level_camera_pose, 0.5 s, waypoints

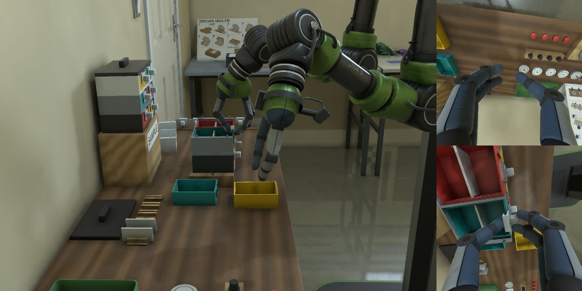R 31 397 1197, -1 100 5, 99 2 -10, 13, tips 0 -15 144, 12 20 147, -12 11 144. L 70 327 762, -25 97 2, -4 1 -100, 21, tips 0 20 145, 12 -19 147, -12 -19 147. Base. Camera 542, -1 35 94, 100 3 0
R508599549499600505599502490013t500500500i500500500m500500500 L518582440475597502496501400021t500500500i500500500m500500500 B500500500

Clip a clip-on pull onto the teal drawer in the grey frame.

R508602549499600505599502490000t500512495i500479491m500501501 L518581441475597502496501400022t500500499i500501500
